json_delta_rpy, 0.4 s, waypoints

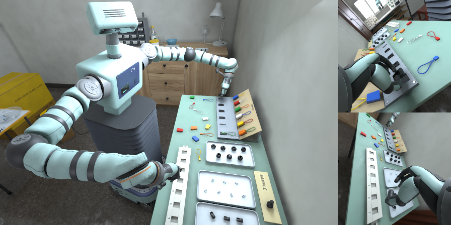R 503 -360 163, 1 0 -100, 50 87 1, 15, tips 14 20 91, 14 59 91, 5 36 62. L 526 394 49, -17 -7 -98, -24 97 -3, 5, tips 15 -25 90, 16 -49 92, 5 -36 57. Base. Camera 659 -618 688, -37 69 -62, 90 42 -6

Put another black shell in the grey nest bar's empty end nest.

{"right": {"position": {"x": -0.5, "y": -0.4, "z": -0.1}, "rotation": {"roll": 0.2, "pitch": 0.6, "yaw": 0.0}, "grip": 0.19, "thumb": {"thumb_x": 0.0, "thumb_y": -0.6, "thumb_z": 0.0}, "middle": {"middle_x": 0.0, "middle_y": 0.0, "middle_z": 0.1}}, "left": {"position": {"x": -0.8, "y": -0.2, "z": -10.5}, "rotation": {"roll": 0.6, "pitch": 0.0, "yaw": 0.0}, "grip": 0.00, "thumb": {"thumb_x": -0.1, "thumb_y": -3.4, "thumb_z": -1.4}, "index": {"index_x": 0.5, "index_y": 3.3, "index_z": -1.5}, "middle": {"middle_x": 0.0, "middle_y": 0.0, "middle_z": -0.1}}, "base": {"forward": 0.1, "left": 0.2, "turn_left": 0.0}}
